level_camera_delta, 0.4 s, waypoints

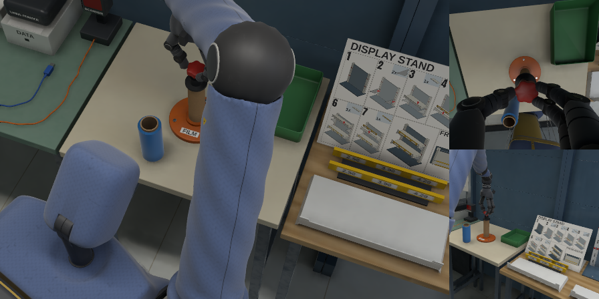R -44 1219 1014, 0 100 -1, 88 0 -48, 32, tips 0 -27 176, 15 29 178, -15 25 177. Camera 1445, 2 84 54, 100 -2 0

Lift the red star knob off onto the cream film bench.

R500496500501400501485t500516494i500482494m500488497
